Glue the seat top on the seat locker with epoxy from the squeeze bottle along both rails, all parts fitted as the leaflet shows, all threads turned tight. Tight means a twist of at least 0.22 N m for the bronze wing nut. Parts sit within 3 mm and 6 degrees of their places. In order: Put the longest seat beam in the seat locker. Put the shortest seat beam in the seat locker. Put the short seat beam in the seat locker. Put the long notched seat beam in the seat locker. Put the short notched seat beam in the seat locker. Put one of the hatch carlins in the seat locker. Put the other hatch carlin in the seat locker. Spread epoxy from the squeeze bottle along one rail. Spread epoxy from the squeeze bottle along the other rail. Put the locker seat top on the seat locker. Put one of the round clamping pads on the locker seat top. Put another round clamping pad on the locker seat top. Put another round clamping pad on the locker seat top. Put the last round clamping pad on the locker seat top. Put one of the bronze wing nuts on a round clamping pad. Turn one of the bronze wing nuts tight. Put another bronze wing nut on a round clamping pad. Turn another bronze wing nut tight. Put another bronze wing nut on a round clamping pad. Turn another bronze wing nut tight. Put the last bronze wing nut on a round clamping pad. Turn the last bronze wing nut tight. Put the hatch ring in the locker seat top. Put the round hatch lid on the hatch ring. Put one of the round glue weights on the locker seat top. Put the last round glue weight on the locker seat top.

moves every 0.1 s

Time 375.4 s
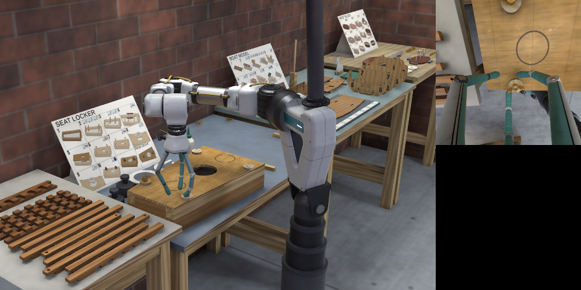C522 R469710673500600500594500533049t500471700i525515699m471518700e459652760

Rm513491497
Rm512492497
Rm512492497
Rm512492497
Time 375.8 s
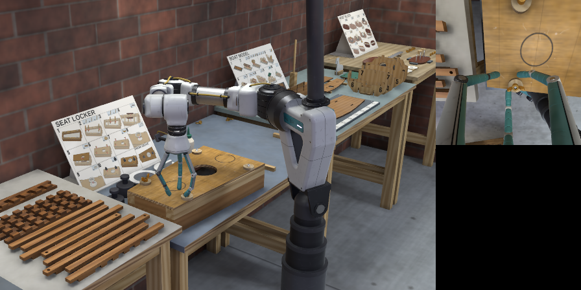C522 R469710672500600500590500544047t500471700i525515699m473516700e459652759

hold
R500499502500502500500
R499499504500506500500
R499499506500510500500m512491496
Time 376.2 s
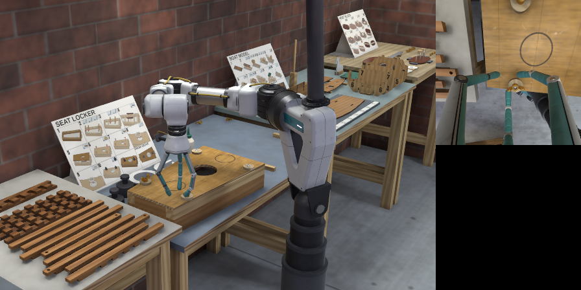C522 R469710672500600500591500542047t500471700i525515699m473515700e459652759

R498499508501512501500m513491496
R497499508501512501500
R496499508m515491496
R495499507m517491496
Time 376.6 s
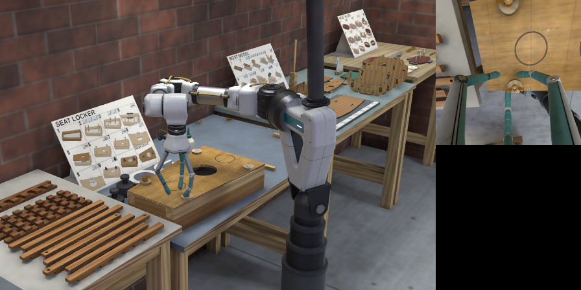C522 R469710674500600500595500531049t500471700i525515699m470516700e460652761

R494499507
R494500507m521489495
R494500507m523488494
R494500507m525487494
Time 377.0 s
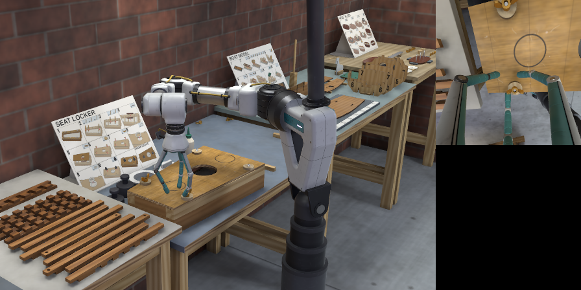C522 R468710675500600500596500530052t500471700i525515699m466518701e460652762

R493500508m527486493
R493500508m529485492
R492500509m531484492
R492500509m534483491
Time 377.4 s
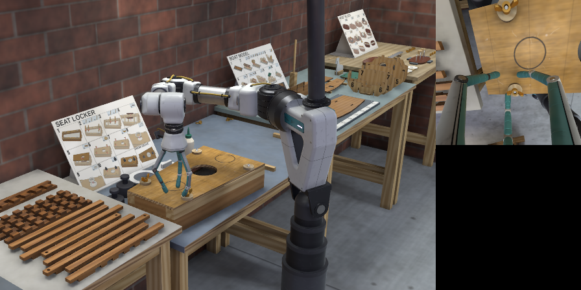C522 R466710676500600500596500530054t500471700i525515699m464519701e461652764

R492500510m537482490
R492500509m540481489
Rm542479488
Rm545478486
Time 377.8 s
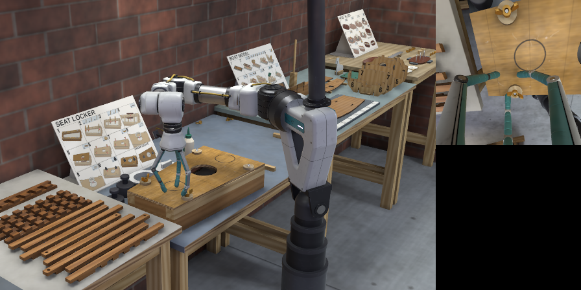C522 R465710676500600499595500530055t500471700i525515699m462521701e462652765

Rm546477486
R500500501500500500500m548477485
R501500502
hold
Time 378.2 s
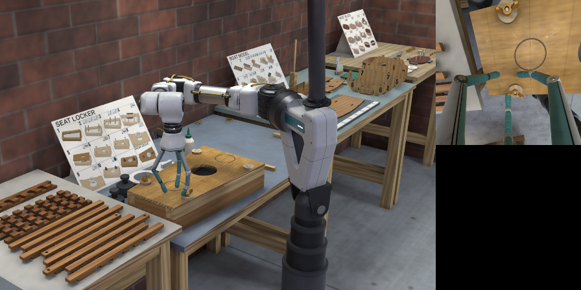C522 R466710675501600499596500530052t500471700i525515699m466519701e461652765

R498500505501500501500
hold
hold
R499500505502500501500
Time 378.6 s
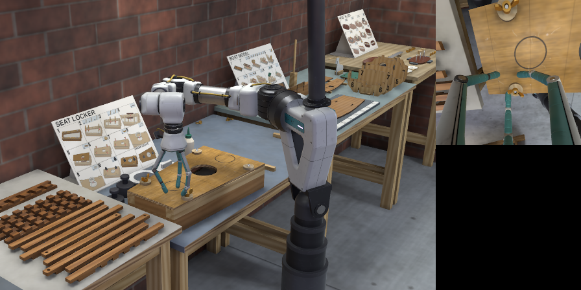C522 R466710675501600499596500529051t500471700i525515699m468518701e461652765

R501500504
R504500501503500502500
R505499500m541481486
R505493500
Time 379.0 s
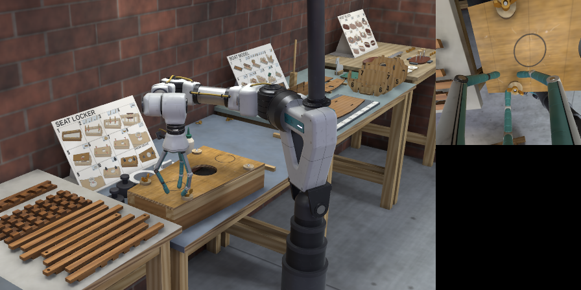C522 R468710674500600500596500529046t500471700i525515699m473514700e460652762

R504486501502499501500
R502478503m536486487
R501472503
R500471504m533488487
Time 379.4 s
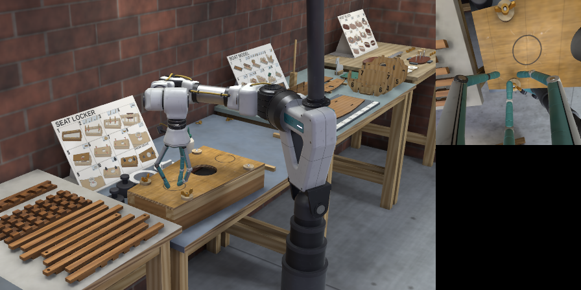C522 R468704675499600501596501529030t500471700i525515699m505502690e459650760

R501475501m496502502
R502483498m472512510
R503489497m471513510
Rm481508505
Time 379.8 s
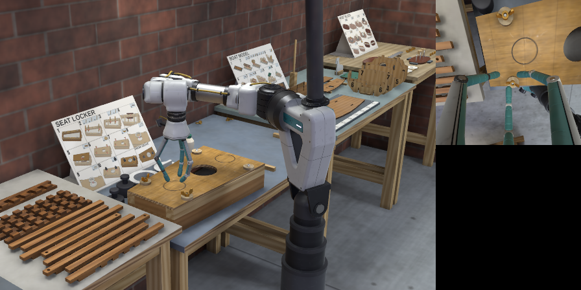C522 R468699675499600501596500530043t500471700i525515699m479513699e459647759

hold
hold
hold
B498499500
B491494500
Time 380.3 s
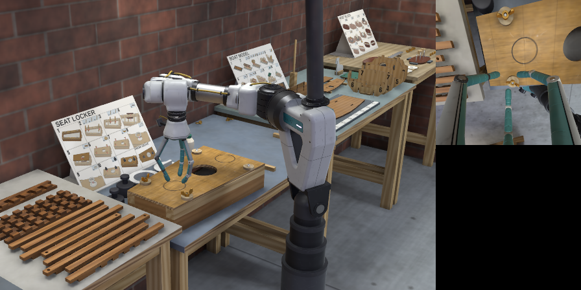C522 R468699675499600502596500530046t500471700i525515699m475514700e459647759

B481488501
B470481501
B461475501
B453471501
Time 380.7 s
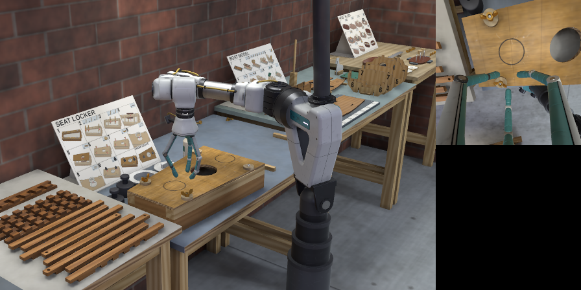C522 R476699685499600502595500530046t500471700i525515699m475514700e466647770

B447468501
B443465501
B441464501
B441464501
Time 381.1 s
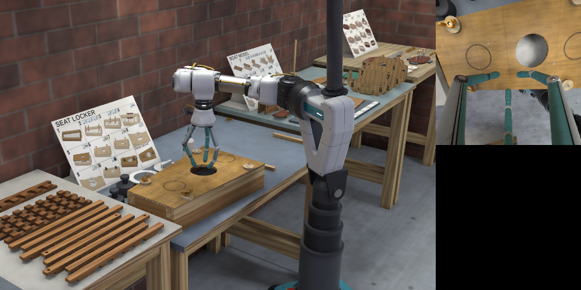C522 R491699707499600502595500530046t500471700i525515699m475514700e481647792

B443466500
B447468500
B453471501
B460475501
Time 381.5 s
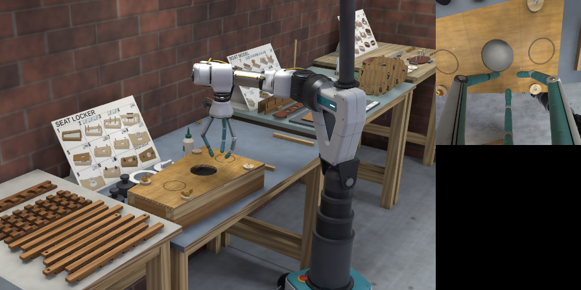C522 R505699728499600501595501530046t500471700i525515699m475514700e495647812

B469481501
B479488500
B490494500
hold
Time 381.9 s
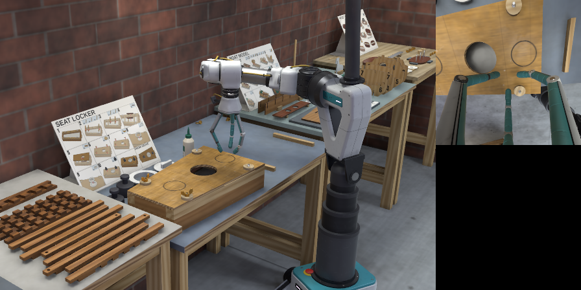C522 R512699737499600501595501530046t500471700i525515699m475514700e501647820

hold
hold
hold
hold
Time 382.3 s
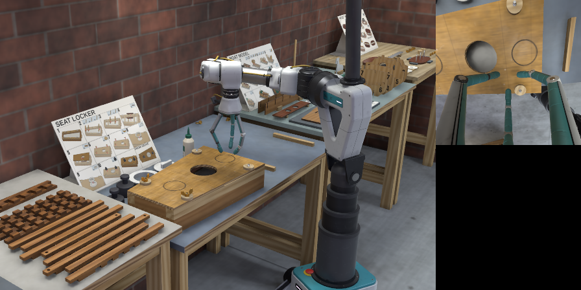C522 R512699736499600502595501530046t500471700i525515699m475514700e501647820

hold
hold
hold
R502501515t500498500i501501501m498501500
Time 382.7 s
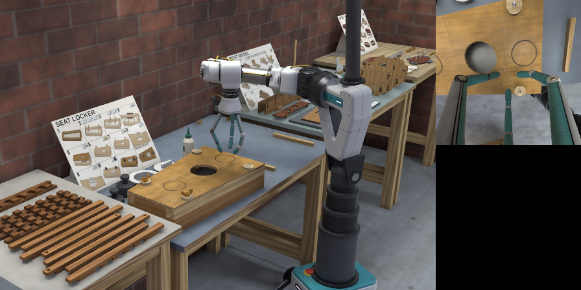C522 R512699737499600502595500530046t500471700i525515699m475514700e501647821

R502504533t500497500i502501501m497502500
R502507557500501500500t500492500i507504500m493504500
R502509574t500498500i502501500m498501500
R502511584t500495500i505503500m495503500
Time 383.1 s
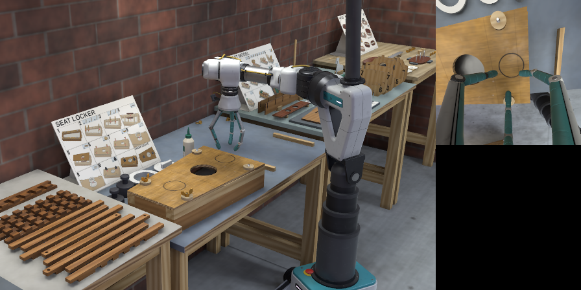C522 R511702753499600501595501530057t500465700i530517700m470517700e508649835

R503511589500501500500t500498500i502501500m498501500
R504511590t500492500i507504500m493504500
R504511590500501500500t500498500i502501500m498501500
R504511590t500494500i506503500m495503500
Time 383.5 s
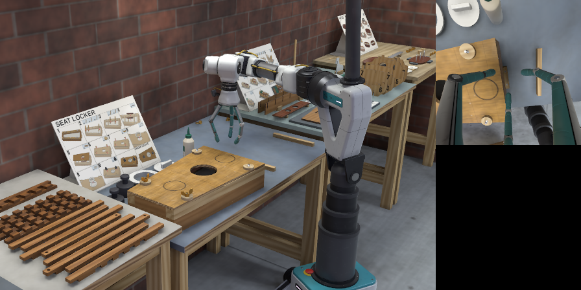C522 R512706781499600500596501529068t500459700i535520700m465520700e530650862

R503511590t500498500i502501500m498501500
R503511590501501500500t500493500i507504500m493504500e600491548
R503511590t500498500i502501500m498501500
R502511590t500494500i506503500m494503500
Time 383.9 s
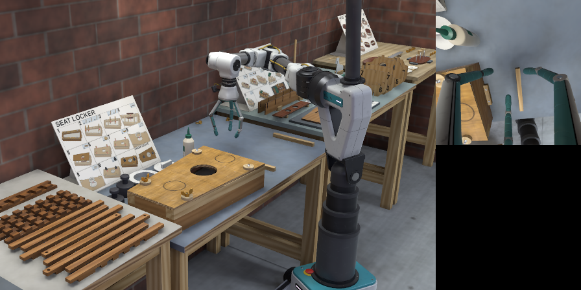C522 R512709809499600501596500528080t500454700i540523700m460523700e560647879

R503512591500501500500t500498500i502501500m498501500
R503512591t500493500i506504500m494504500e579493511
R503512591500502500500t500498500i502502500m498502500e569497506
R503512591t500493500i506504500m494504500e558499502
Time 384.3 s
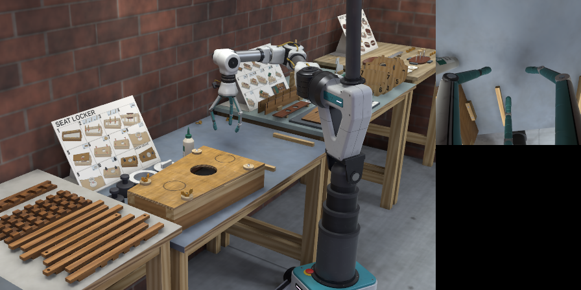C522 R512713837500600500596500527092t500448700i545526700m455526700e586645884

R502511591t500497500i502501500m498501500e548500500
R503511591t500493500i507503500m493504500e539501499
R503511591501501500500t500497500i503501500m497501500e528499498
R503512591t500493500i507504500m493504500e521502499
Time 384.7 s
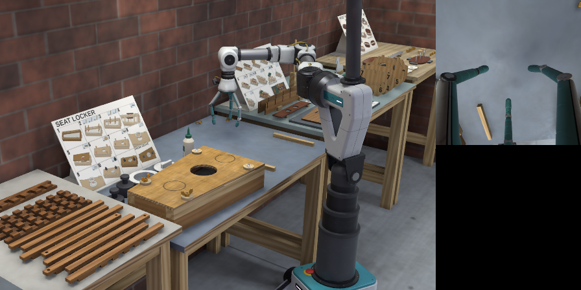C522 R512717865500600499597500526105t500441700i551529700m449529700e599645884

R503512591t500497500i503502500m497501500e512502499
R502512591501501501500t500493500i506504500m494504500e504505500
R503514590t500497500i503502500m497502500e498503500
R503516586501501501500t500492500i507504500m493504500e491504501
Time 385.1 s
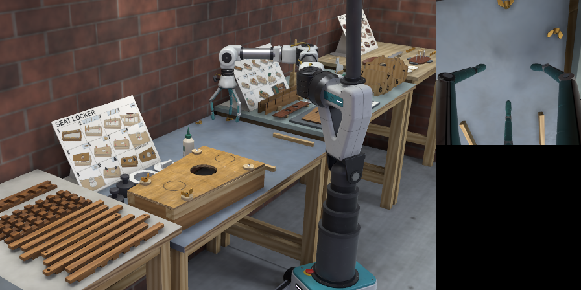C522 R512722893500600499597500525119t500434700i557533700m443533700e602645884

R503519579501501500500t500489500i510506500m490506500e483508502
R502523565t500485500i513508500m487508500
R501525549t500484499i514508499m486508499
R501519529t500484499i514508499m486508499
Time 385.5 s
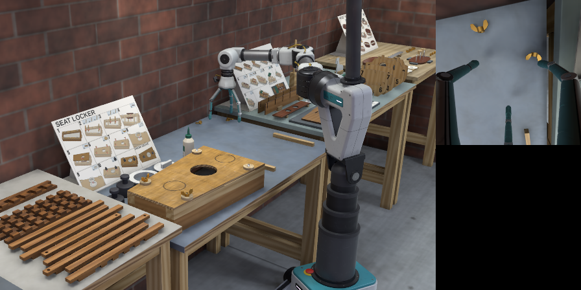C522 R513729913500600499597500524158t500414699i574543700m426543700e598648884

R501510514t500487500i512507500m488507500
Ri507504500m493504500
R501500500
Rt500499500
R501499499
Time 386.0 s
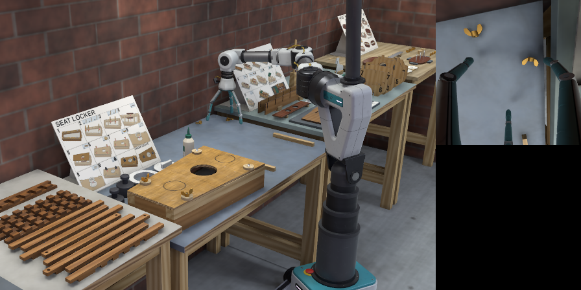C522 R513731916500600500597500524175t500404700i583548700m417548699e597648884

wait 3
R500498499
hold
hold
R500502497
R500506496
R500513496
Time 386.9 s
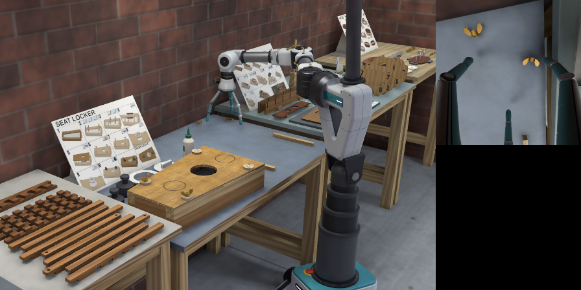C522 R513732915500600500597500524175t500403699i583548700m417548699e597648884

R500517497
R499517496
R497515493
R494509490
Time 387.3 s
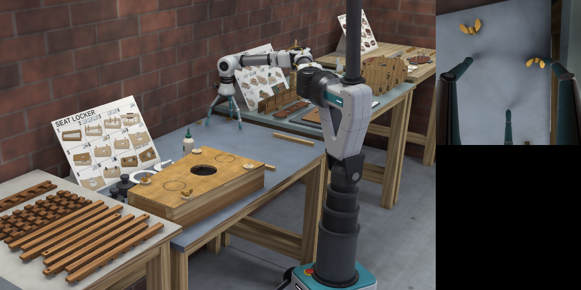C522 R512737914500600500597500524175t500403699i583548700m417548699e596649884

R492504487
R490499485
R491496485e492504500
R493487489e493503500
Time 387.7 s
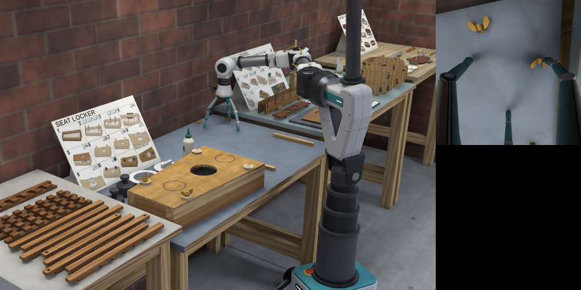C522 R509738910500600500597500524175t500403699i584549699m417548699e595649884

R497478494
R500474498
R502476500
R502483500
